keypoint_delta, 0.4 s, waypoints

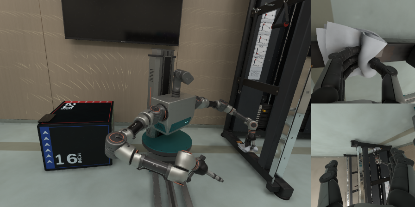R 321 585 723, 70 57 43, -53 0 85, 126, tips 0 -76 145, 23 74 147, 0 74 147, -23 74 147. L 971 821 1374, 2 98 -21, 6 -21 -98, 16, tips 0 17 145, 23 -14 146, 0 -16 147, -23 -14 147. Base. Camera 944, 2 29 96, 100 -6 0

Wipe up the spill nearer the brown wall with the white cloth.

R500500500500500500500500500t500500500i500500500m500500500r500500500 L500501502501501504501499495t500497500i500500499m500501499r500499500 B500500500
